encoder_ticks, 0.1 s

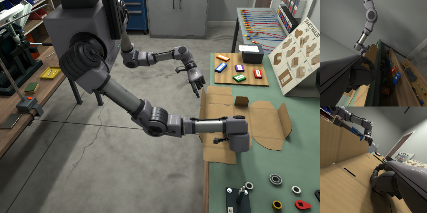R joints 35 0 59 59 -90 -85, 573 -87 825, 2 37 -93, 5 93 37, 0, tips 32 78 95, 27 111 121, 5 40 64, -11 37 59, -27 36 54. L joints -2 21 108 78 -71 -85, 453 184 846, 41 -36 -84, -5 91 -42, 0, tips 33 -78 95, 26 -110 122, 5 -40 64, -11 -37 59, -27 -36 55. Torso joints 468. Base. Camera 367 -829 1660, -10 73 -67, 99 9 -5
2449,2051,2721,2719,1027,1085,0,32,78,95,27,111,121,5,40,64,-11,37,59,-27,36,54,2023,2283,3282,2937,1242,1077,0,33,-78,95,26,-110,122,5,-40,64,-11,-37,59,-27,-36,55,468,0,0,2048

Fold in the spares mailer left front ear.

2441,2046,2723,2695,1030,1083,0,32,76,98,25,90,126,5,40,64,-11,38,59,-27,36,55,2077,2286,3250,2906,1151,1029,0,33,-78,95,26,-110,122,5,-40,64,-11,-37,59,-27,-36,55,467,0,0,2048
